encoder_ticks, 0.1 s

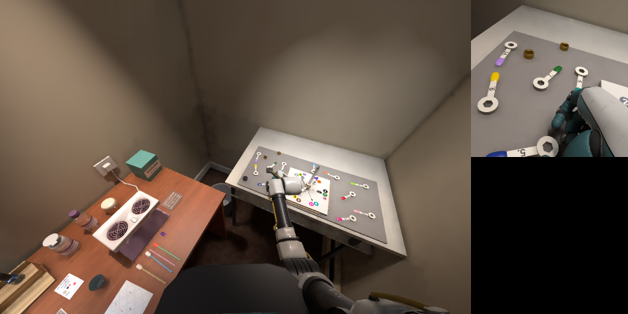R joints 16 -1 77 -2 -49 39, 572 -206 806, 21 37 -91, 86 -50 0, 21, tips 17 22 106, 17 72 108, 7 44 74, -10 40 66, -21 39 59. Torso joints 411. Base. Camera 76 -5 1516, 70 -1 -72, -2 -100 0
2229,2034,2925,2022,1491,2495,21,17,22,106,17,72,108,7,44,74,-10,40,66,-21,39,59,411,0,0,2048

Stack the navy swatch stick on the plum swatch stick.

2226,2033,2915,2015,1509,2504,21,17,22,106,17,72,108,7,44,73,-10,40,65,-21,40,60,411,0,0,2048
